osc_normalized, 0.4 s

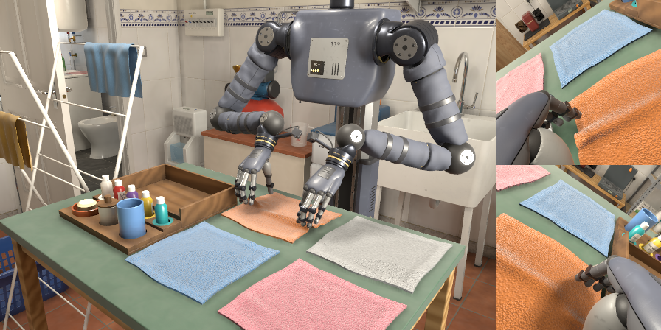R 353 -64 41, 3 14 -99, 100 -1 3, 86, tips 14 -5 124, 22 96 127, 4 96 126, -13 96 122, -28 97 106. L 364 116 41, 2 -14 -99, -100 1 -3, 84, tips 15 4 124, 21 -92 128, 4 -97 126, -13 -97 122, -28 -95 107. Base. Camera 1237 634 507, -73 -61 -32, -64 77 -1

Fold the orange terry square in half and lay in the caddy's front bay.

[0.001, 0.001, -0.015, 0.000, 0.000, 0.000, -0.82, 0.006, 0.005, 0.000, -0.008, -0.002, 0.001, 0.000, 0.000, 0.000, 0.000, 0.000, 0.000, 0.000, 0.006, 0.000, -0.003, -0.008, -0.007, 0.000, 0.000, 0.000, -0.83, 0.000, 0.000, 0.000, 0.000, 0.000, 0.000, 0.000, 0.000, 0.000, 0.000, 0.000, 0.000, 0.000, 0.000, 0.000, 0.000, 0.000, 0.000]
